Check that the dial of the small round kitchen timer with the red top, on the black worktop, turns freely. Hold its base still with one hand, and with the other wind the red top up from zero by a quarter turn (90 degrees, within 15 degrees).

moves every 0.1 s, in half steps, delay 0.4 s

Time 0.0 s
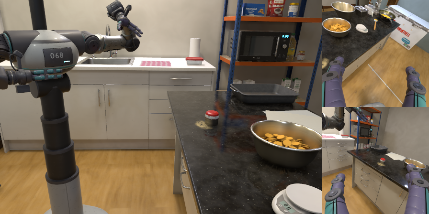C520 R420540422572507569568475431083t500450596i508549597m492549597e343507405 L468511499544550425422480441083t500550596i508451597m492451597e458527572

hold
L516504501504494498500
L540510502510482497500
L566522508516472497500
L585534513520466495500
L597544518520466493500
L599550522518470493500
L595554526514472493500e498510506
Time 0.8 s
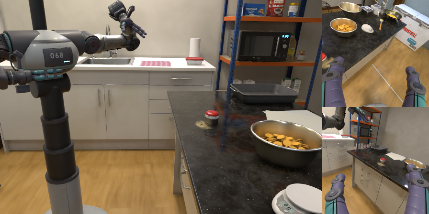C520 R420540422572507569568475431083t500450596i508549597m492549597e343507405 L479515501555555437431487428083t500550596i508451597m492451597e459525572

L592556528512474493500e498506504
L590560528510478493500e498508502
L590562528506480492500e502506498
L588562528504482494500
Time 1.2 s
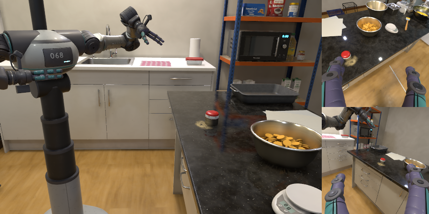C520 R420540422572507569568475431083t500450596i508549597m492549597e343507405 L497525505568559457447499415083t500550596i508451597m492451597e459526572

L586564527502484494500
L586566527500486494500
L584568527496488494500
L577564523494490494500
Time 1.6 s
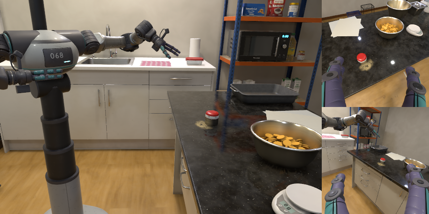C520 R420540423572507569568475431083t500450596i508549597m492549597e343507405 L520540512577557472462507408083t500550596i508451597m492451597e459527571

L563554516492494496500
L548540507490498495500
L532528502488500497500
L518516499492500500500
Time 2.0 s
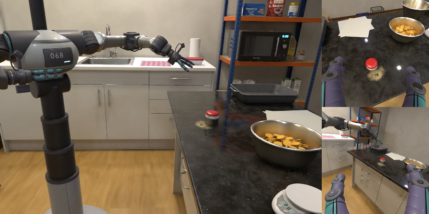C520 R420540423572507569568475431083t500450596i508549597m492549597e343507405 L536553517581554478470506405083t500550596i508451597m492451597e463525567

L506506500496500500500
L500500500
hold
hold
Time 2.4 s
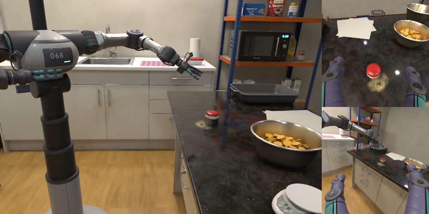C520 R420540423572507569568475431083t500450596i508549597m492549597e343507405 L544560518583551475471500404083t500550596i508451597m492451597e466523563

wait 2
R498506500e500508500 L500506500e500510500
R500520500e500520500 L500520500e500522500
R500534500e500534500 L498534500e500534500
R500544500e500542500 L500544500e500540500
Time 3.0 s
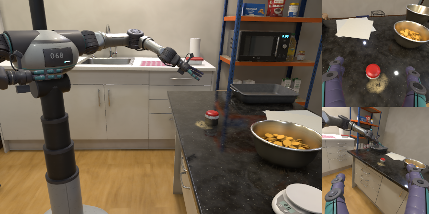C520 R420540423572507569568475431083t500450596i508549597m492549597e343507405 L544560518583550474471500404083t500550596i508451597m492451597e466523563

R500552500e502548498 L500552500e502544498
R500550500e502546498 L500550500e502544498
R500544500e500542500 L500544500e500542500
R500540500e500542500 L500540500e500542500
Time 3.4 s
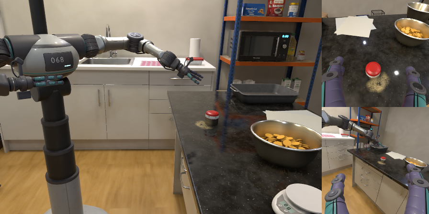C520 R420547422572507569568475431083t500450596i508549597m492549597e343514405 L544567518583550474471500404083t500550596i508451597m492451597e466529562

R500540500e498540500 L500540500e500542500
R498536500e498538500 L500538500e500538502
R498536500e500536500 L498536500e500536500
R500536502e500536500 L498536500e500536500
